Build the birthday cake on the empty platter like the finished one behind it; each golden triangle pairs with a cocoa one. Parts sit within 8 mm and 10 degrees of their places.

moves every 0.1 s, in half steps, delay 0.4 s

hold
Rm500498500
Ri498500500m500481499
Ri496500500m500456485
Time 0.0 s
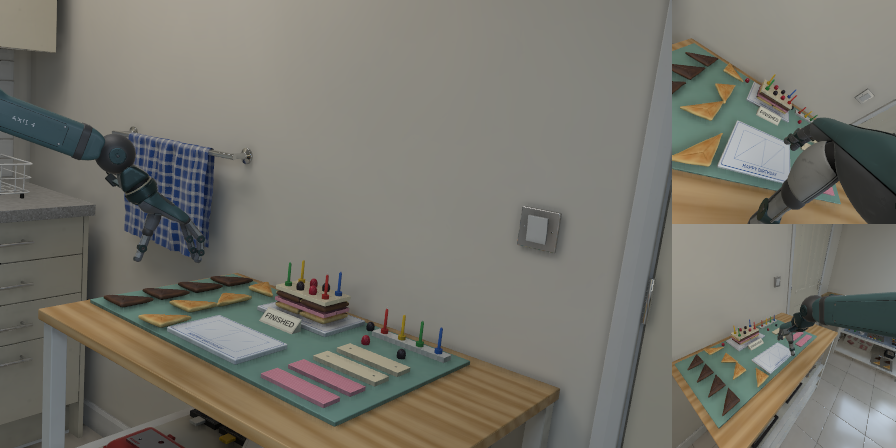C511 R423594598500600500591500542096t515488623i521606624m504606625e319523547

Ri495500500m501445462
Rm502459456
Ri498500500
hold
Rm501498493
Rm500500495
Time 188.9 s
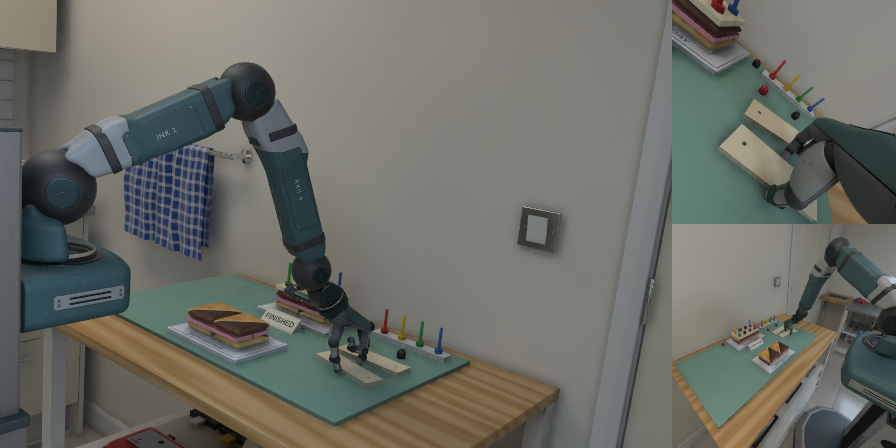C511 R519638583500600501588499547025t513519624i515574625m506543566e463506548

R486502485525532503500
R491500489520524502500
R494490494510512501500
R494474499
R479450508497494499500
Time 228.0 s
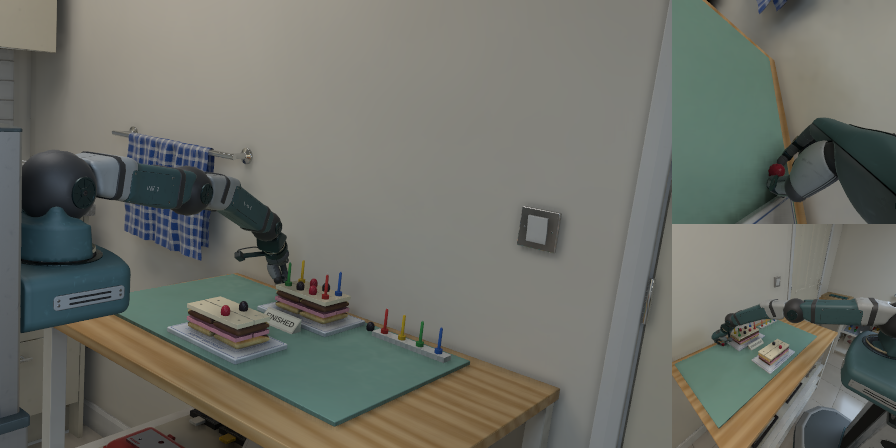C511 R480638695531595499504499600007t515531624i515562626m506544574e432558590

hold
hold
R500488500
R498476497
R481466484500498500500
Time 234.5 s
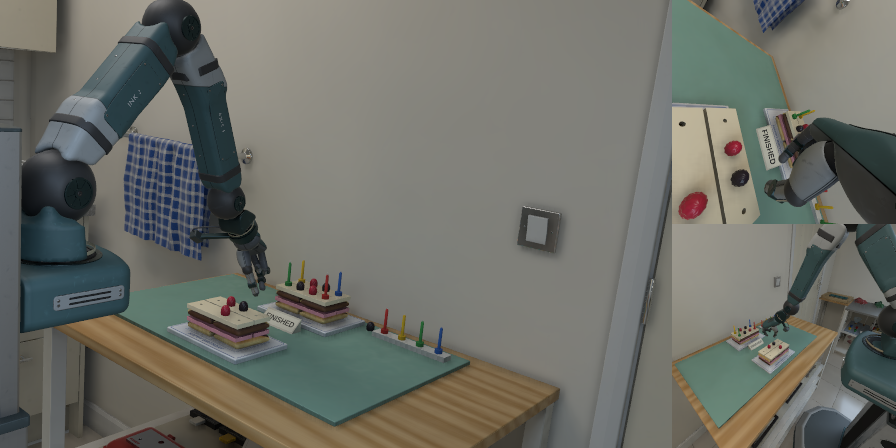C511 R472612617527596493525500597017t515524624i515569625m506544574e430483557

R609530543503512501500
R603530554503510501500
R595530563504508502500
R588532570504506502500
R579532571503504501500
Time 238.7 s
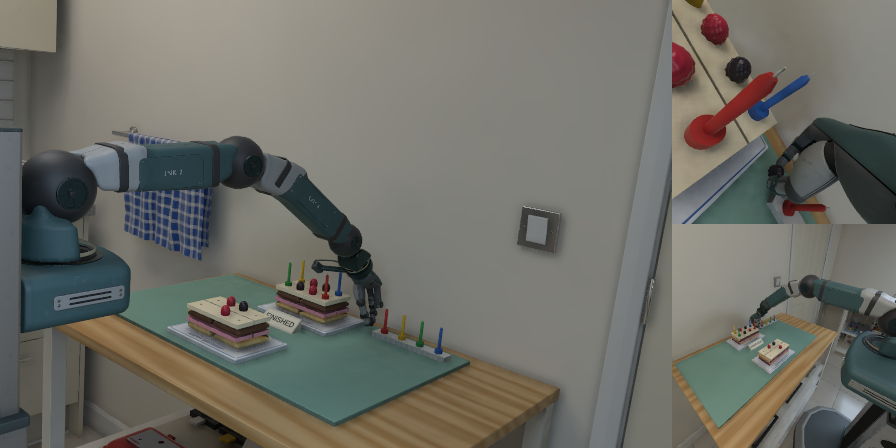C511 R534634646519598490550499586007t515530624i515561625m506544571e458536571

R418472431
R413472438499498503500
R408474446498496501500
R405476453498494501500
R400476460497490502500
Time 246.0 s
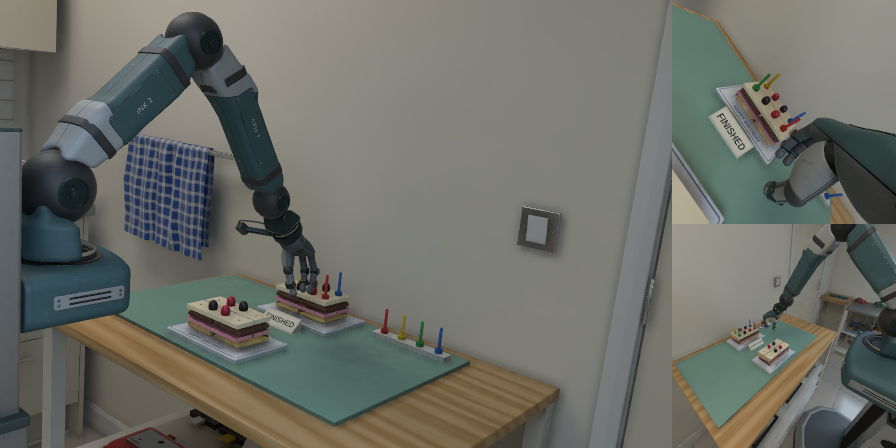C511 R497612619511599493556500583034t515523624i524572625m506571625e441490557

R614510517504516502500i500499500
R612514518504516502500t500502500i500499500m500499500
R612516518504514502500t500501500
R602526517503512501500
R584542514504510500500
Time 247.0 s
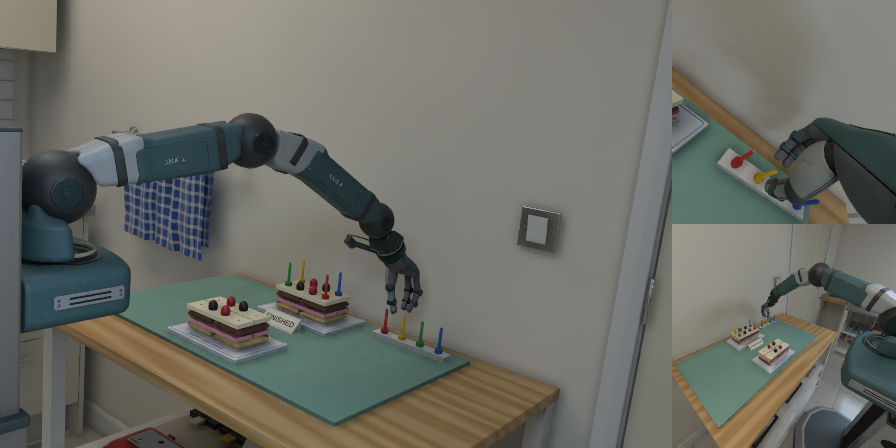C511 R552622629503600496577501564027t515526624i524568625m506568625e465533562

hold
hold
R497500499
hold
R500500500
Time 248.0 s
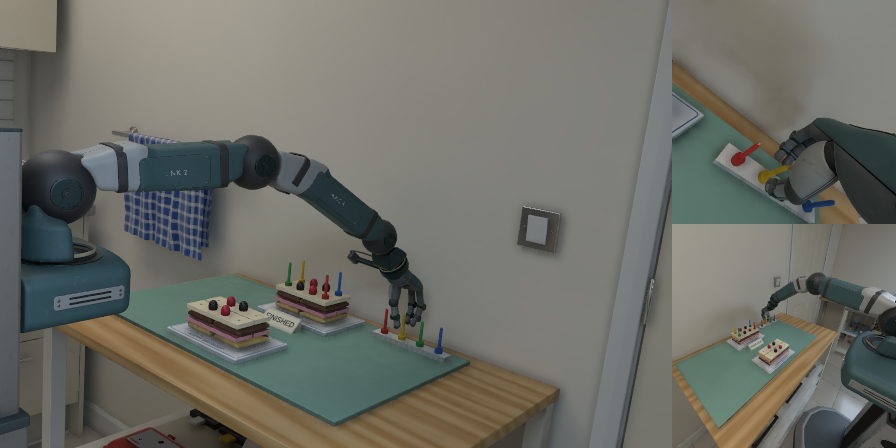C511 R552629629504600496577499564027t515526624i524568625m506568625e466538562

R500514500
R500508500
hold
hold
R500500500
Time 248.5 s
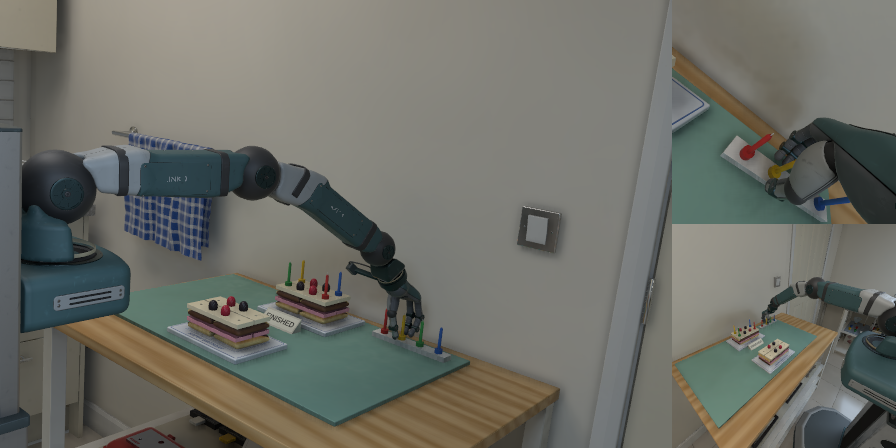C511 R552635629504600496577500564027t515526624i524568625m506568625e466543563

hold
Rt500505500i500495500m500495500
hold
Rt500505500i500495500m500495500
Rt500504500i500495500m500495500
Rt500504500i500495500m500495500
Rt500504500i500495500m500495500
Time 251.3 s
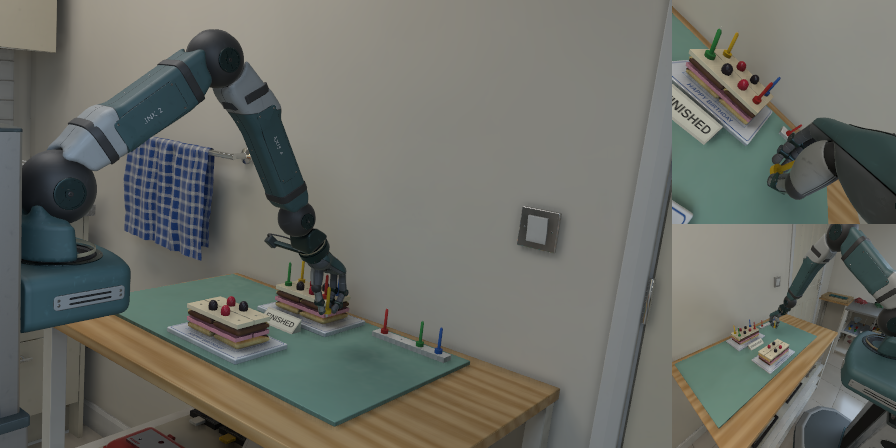C511 R501616610505600497569499572012t515533624i524560625m506560625e444491555

R386486532499478503500
R388488539499476503500
R388492547500474500500
R395500550500474500500
R417514544501480502500
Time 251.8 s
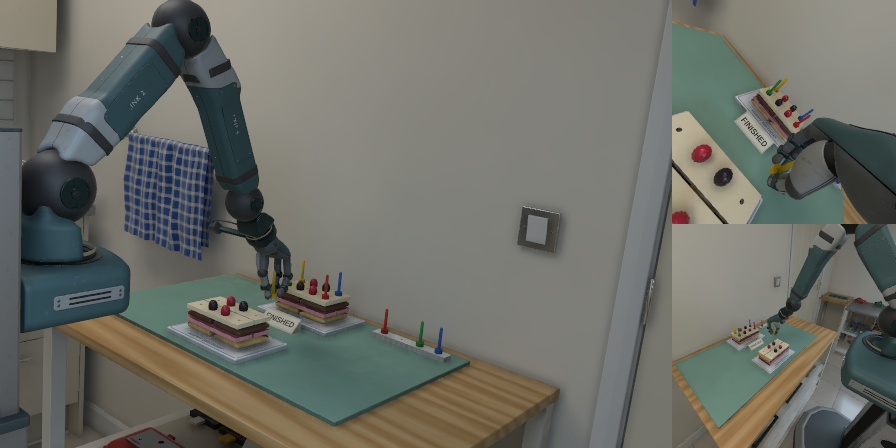C511 R471612613505600497555499584012t515533624i524560625m506560625e430482555

R441528534501486502500
R468530520
R488522507
R494512501t501504499i499498499m500498499
hold
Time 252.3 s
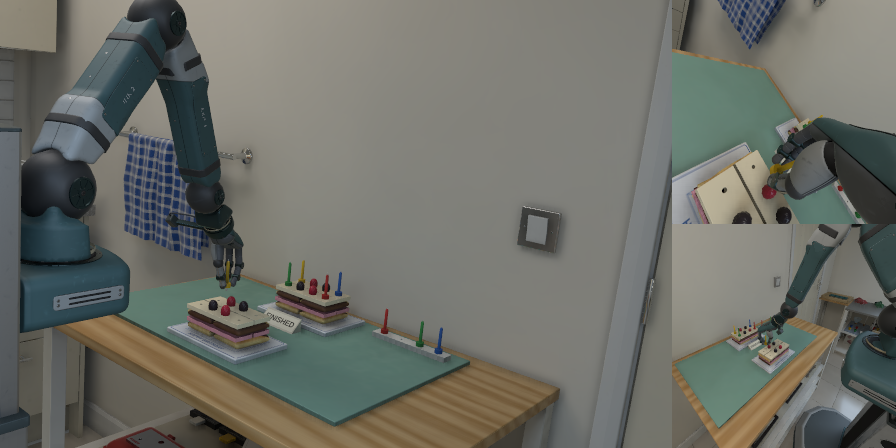C511 R449613623506600499538499593012t515533624i524560625m506560625e421481559

hold
R500500500
hold
R500502500
R499504498
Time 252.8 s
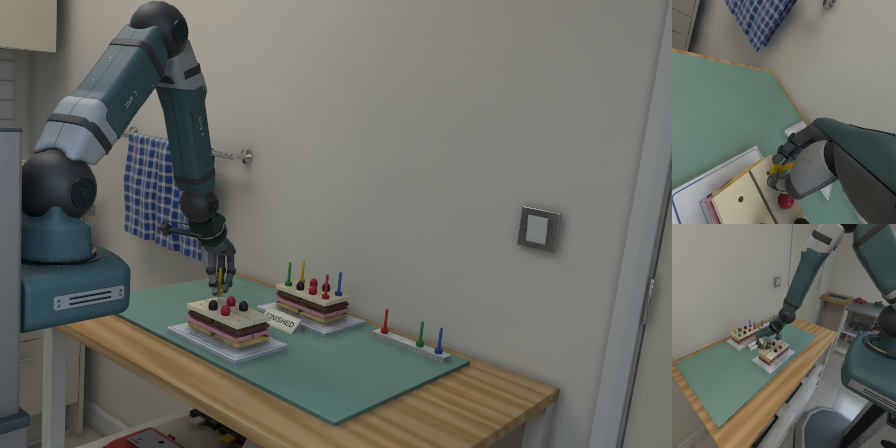C511 R446617625505600499536499593012t516533624i524560625m506560625e421484563

R499506498
R500510500
R500512500
R500510500
R500508500
hold
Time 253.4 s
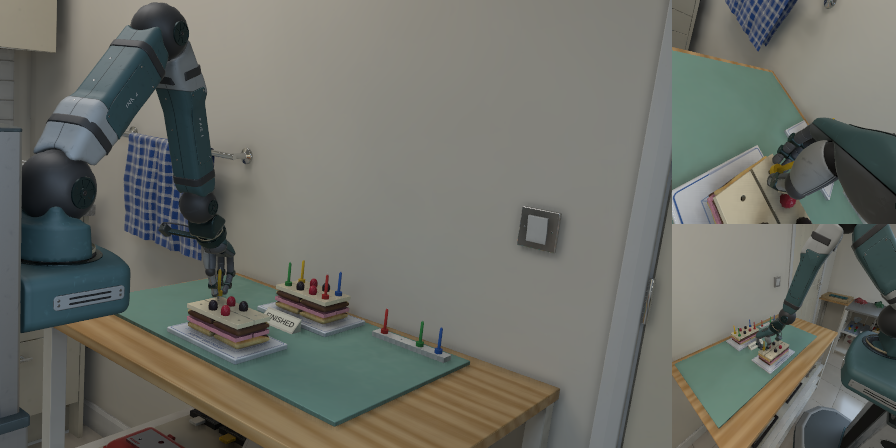C511 R446618625505600499536499593012t516533624i524560625m506560625e422485564

hold
R502504499
hold
hold
Rt499503499i500499500
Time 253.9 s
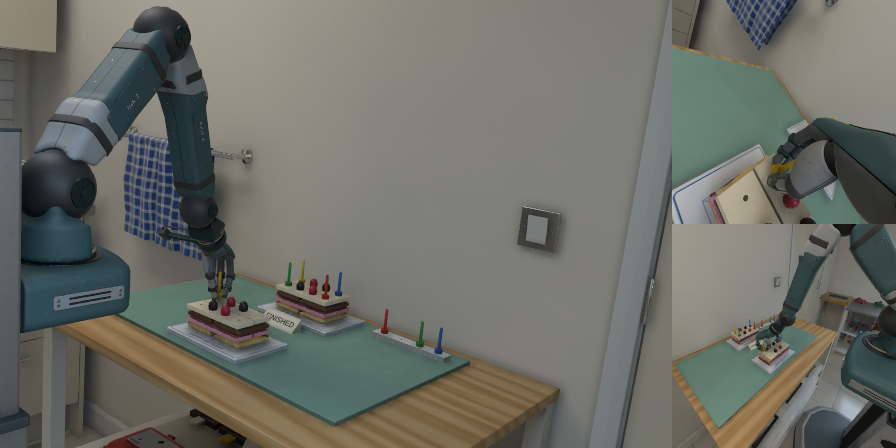C511 R446620625505600499536499593011t516533624i524560625m506559625e422486565

Rt500501500m500499500
Rt500499500i500501500m500501500
Rt500497500i500503500m500503500
Rt500496500i500504500m500505500
hold
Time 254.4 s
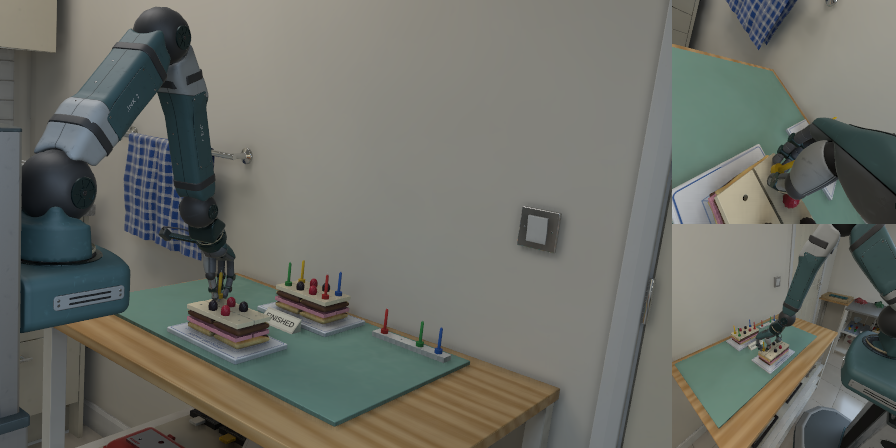C511 R446620625505600499536499593012t516533624i524560625m506559625e422486565

Ri500502500
Rt500499500
R500498500i500501500m500501500
R500492500
R500482500
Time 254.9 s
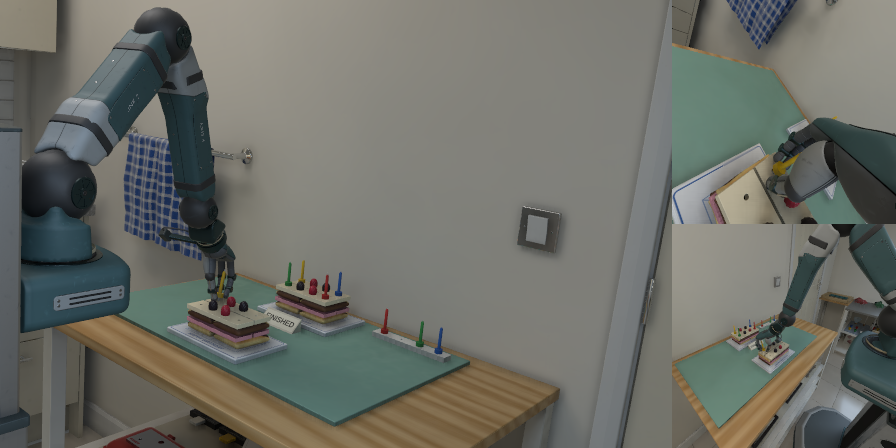C511 R446620625505600499536499593020t516529625i524564625m506564625e422486565

R500472500
R500462500
R499458498
R500456500
R500462500
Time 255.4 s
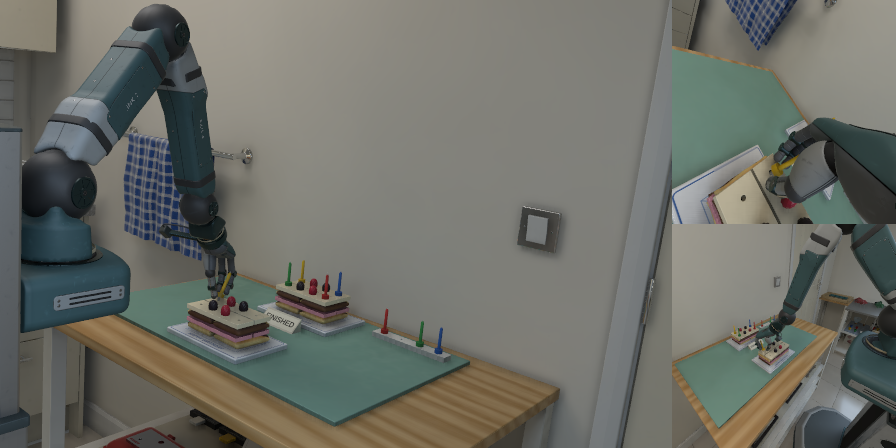C511 R446617625505600499536499593022t516529624i524565625m506565625e422485564

R500470500
R500484500
R500496500
hold
hold
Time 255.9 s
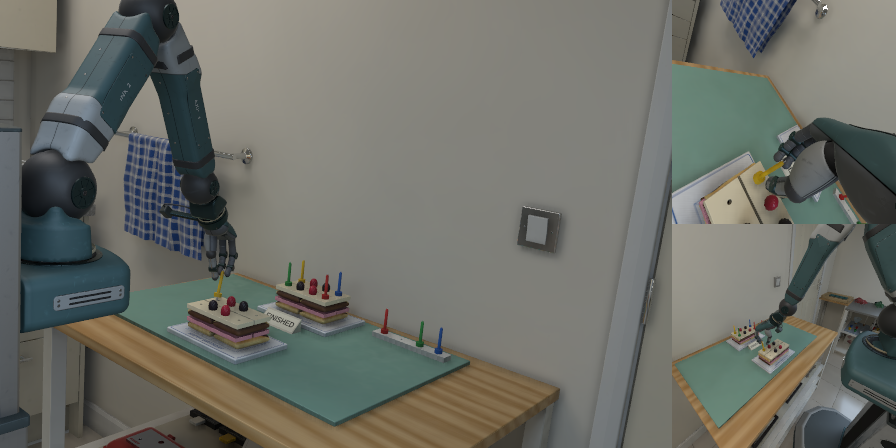C511 R446606625505600499536499593022t516529624i524565625m506565625e418478556

hold
hold
hold
Rt499499500i500502501
Rt499493501i499510502m499494496
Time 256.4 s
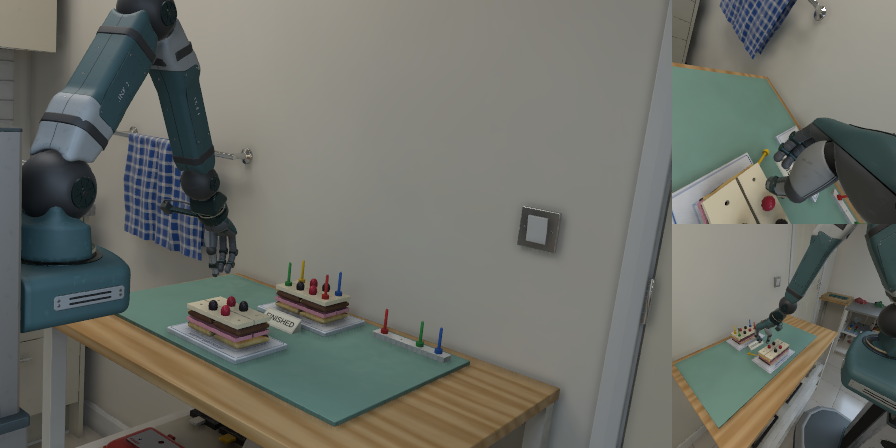C511 R446606625505600499536499593022t516529624i524565625m506565625e418478555

Rt499479502i497523502m499482481
Rt500470501i496531500m499480465
Rt501470498i494527497m499488460
Rt501478496i495518496m500497472
Ri495508497m501499485
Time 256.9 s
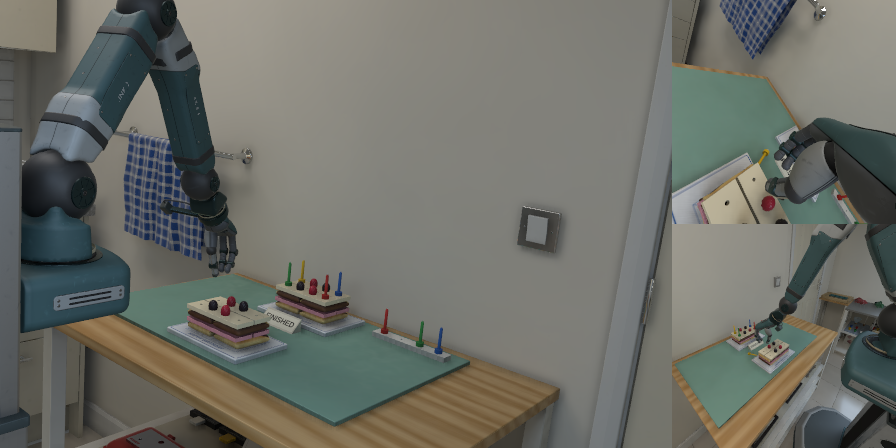C511 R446606625505600499536499593031t515521626i523576627m506557619e418478555

Rm501499493
Ri499503499
hold
hold
R501500502t500502501i500499501
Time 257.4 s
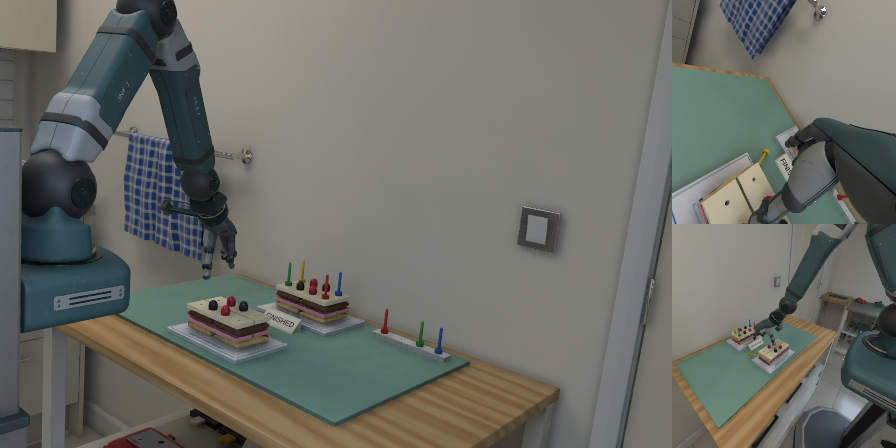C511 R446606625505600499536499593070t516489623i515604624m506544576e418478555

R504504507497506507500t500518501i500488501
R510510513496516512500t500517501
R517518520494524520500i500486500
R521524527492532526500t500511500i500487500
R525532529490540530500t500515500i500486500
R527538533488544531500t500515500i500487500
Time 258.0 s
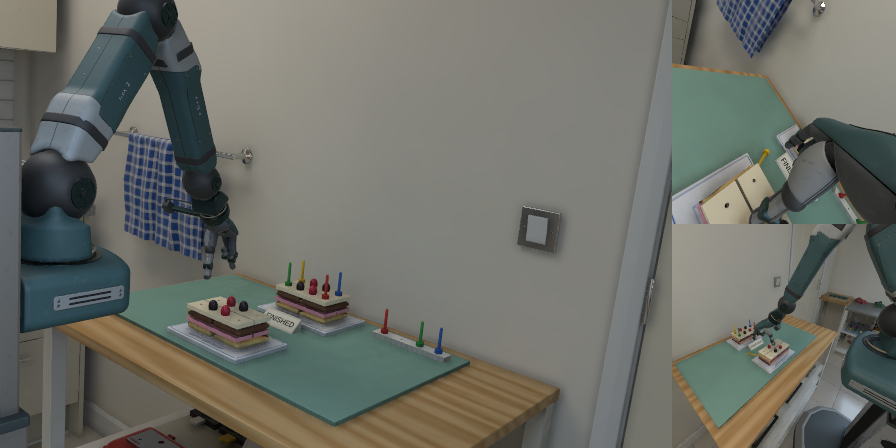C511 R447607626500600497541503591053t516502625i516595625m506544574e419479557

R530542533487546529500t500502500i500495500
R529544532488546526500t500501500i500497500m500500499
R525546529489542523500t500501500i500496500m500499500
R523546526488538519500
R517544520492528514500t500504500i500496500m500500501
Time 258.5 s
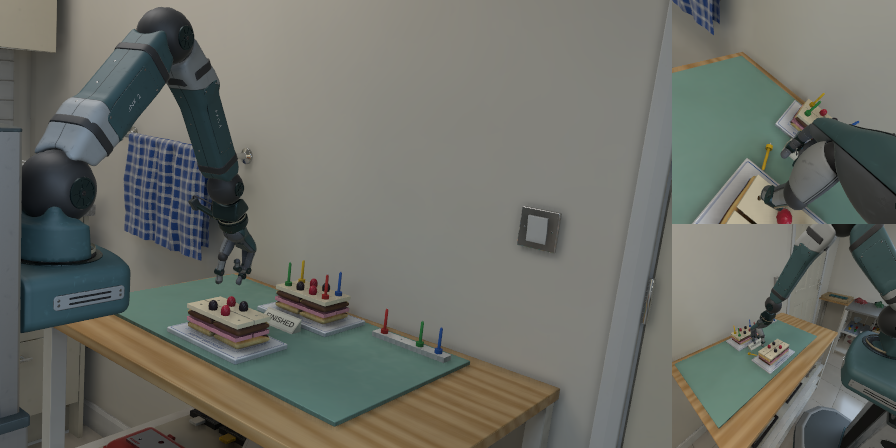C511 R452616634472596492568526569027t516518624i516576625m506544574e425489567

R512536512495518508500t500502500i500499500m500501500
R507520503498510504500t500503500i500498500m500500498
R503506501t500501500i500499500m500500499
Rt500503500i500497500m500500499
Ri500499500m500500501
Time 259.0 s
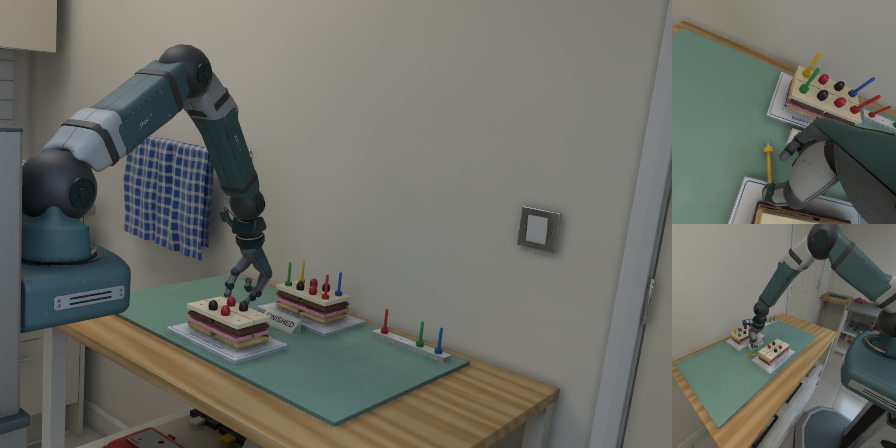C511 R456627640455589494579543544023t516520624i516572625m506543574e431501575

R500502500t499501500i499500500
R500514500
R500526500
R500530500
R500528500
R500518500
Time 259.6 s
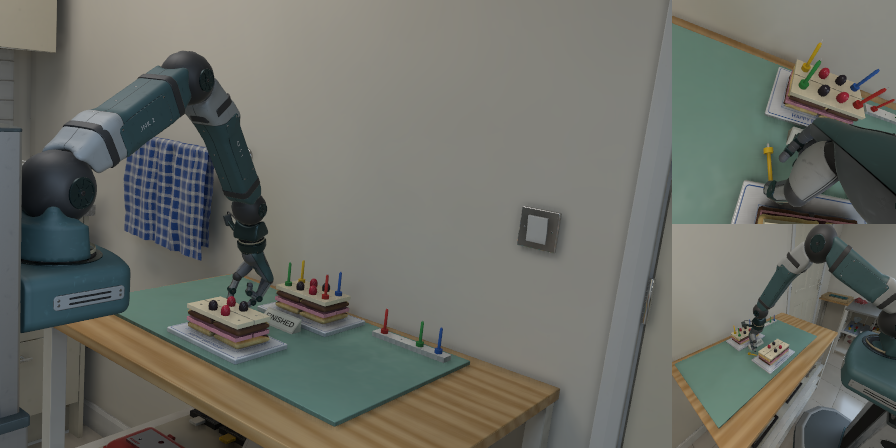C511 R457629641454589495580544541019t515523624i515571625m506543574e432504577

R499510498
R496504500
R493500504500498500500
R488500507500496500500
R485500507500496500500
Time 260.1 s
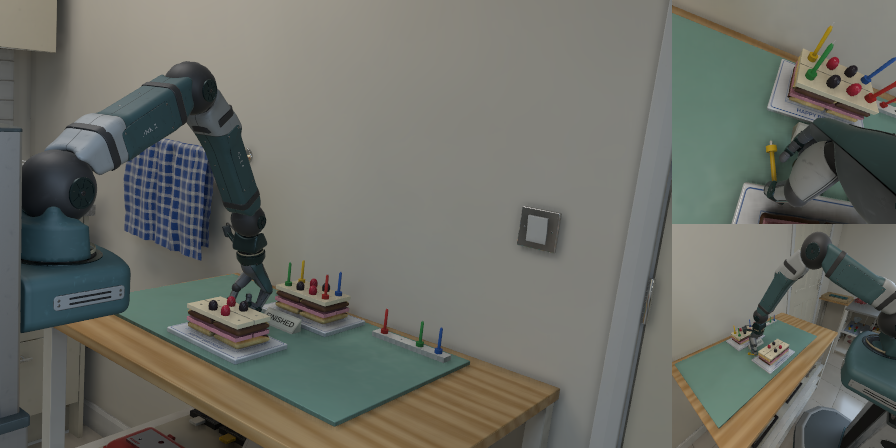C511 R457635641454589495580544541020t515523624i515571625m506543574e433508579

R483500506500496500500
R483498506
R483498506500496500500
R484500505
R483500506500496500500
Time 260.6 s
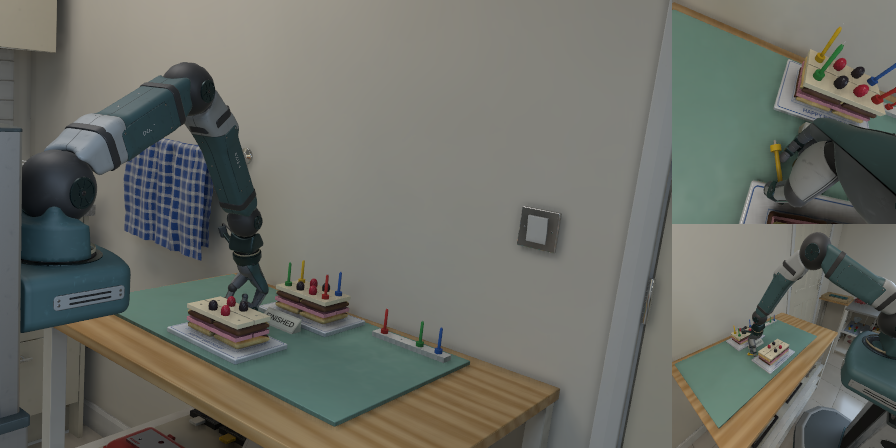C511 R454636642454589494579544544020t515523624i515571625m506543574e431508580

R484500508
R484500508500496500500
R484500508500496500500
R485500509500496500500
R486500511
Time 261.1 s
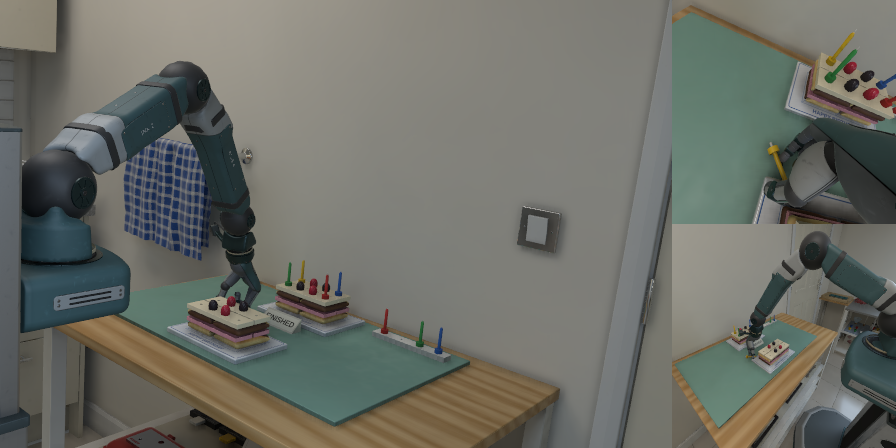C511 R449635644454589492577544546020t515523624i515571625m506543574e429508581

R486500511500496500500
R486500511
R486500511500496500500
R485500509
R485500509500496500500
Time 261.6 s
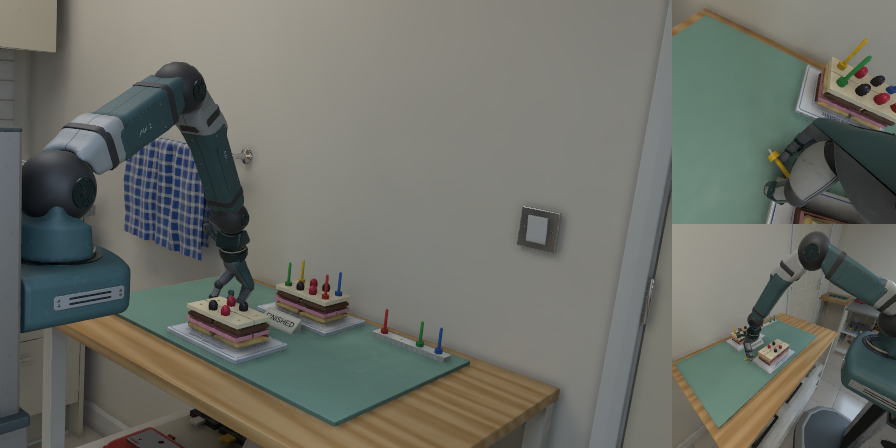C511 R445636646455589491575544549020t515523624i515571625m506543574e427509582

R485500509
R485500509500498500500
R484500508502496499500
R485500507
R485498507500498500500
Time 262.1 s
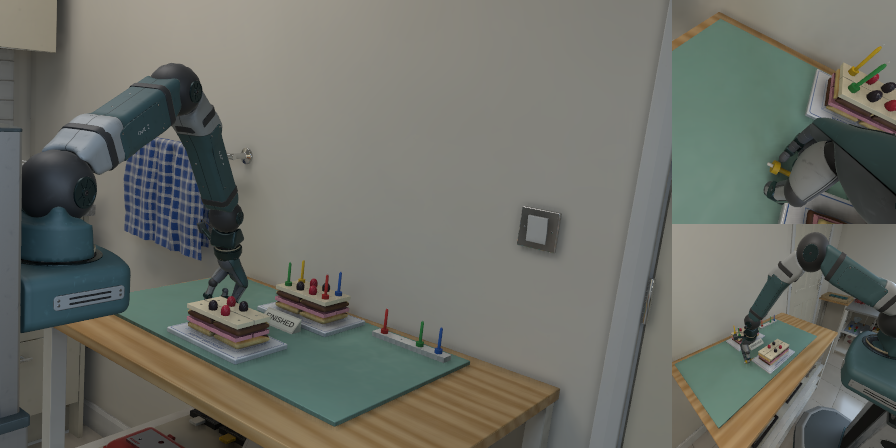C511 R441636649455589489574544551020t515523624i515571625m506543574e425509583

R489498505
R493500504500498500500
R497500502
hold
R503496498
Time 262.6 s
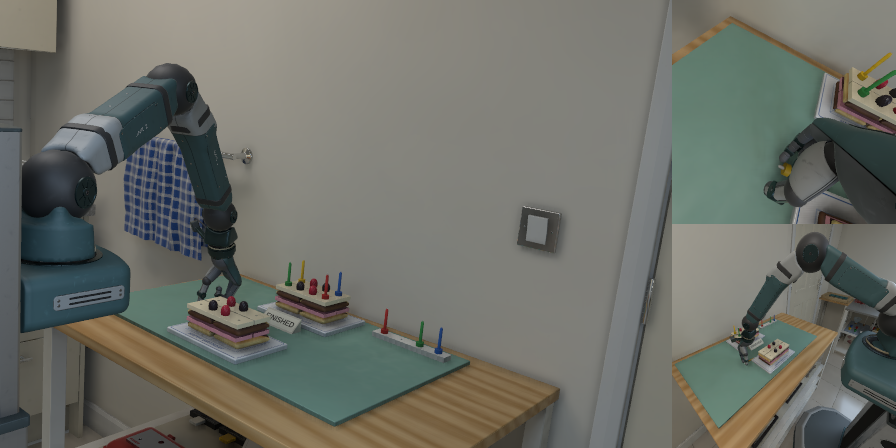C511 R437635651455589488573544553020t515523624i515571625m506543574e423510584

R505490497
R505478497
R502470499
R500470500
R499476498
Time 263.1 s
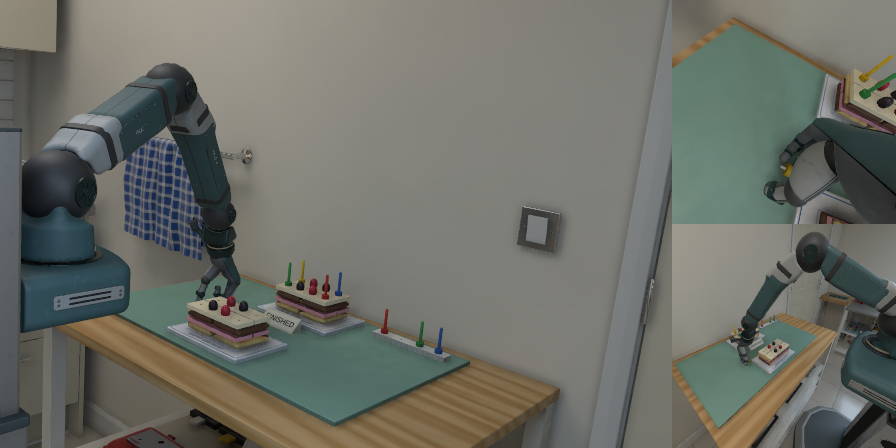C511 R437635651456589488572543554020t515523624i515571625m506543574e422509584

R500486500
hold
hold
hold
R502498496508498498500t500503500i500498500
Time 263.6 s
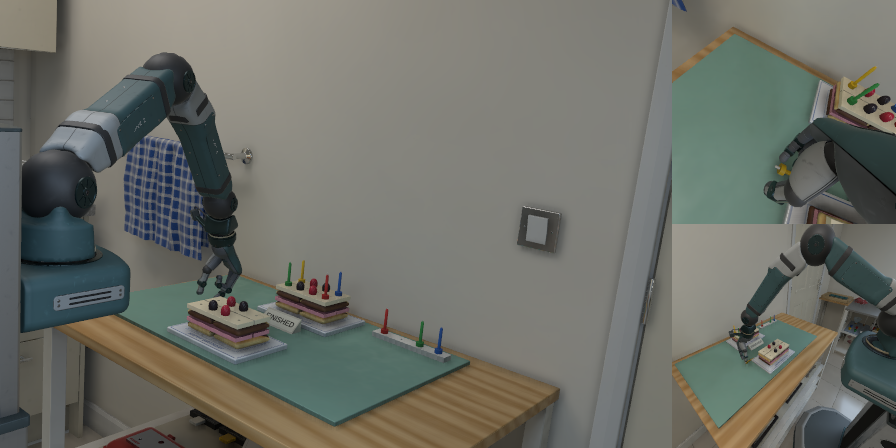C511 R437628651456589488572543554020t515523624i515571625m506543574e422505581

R506496494518494491500i500497500m500500498
R507496493527492486500i500498500m500501500
R508500490533488482500t500499500m500500501
R510506489537488477500t500499500
R510512489536490478500m500500501
R506518491529492482500
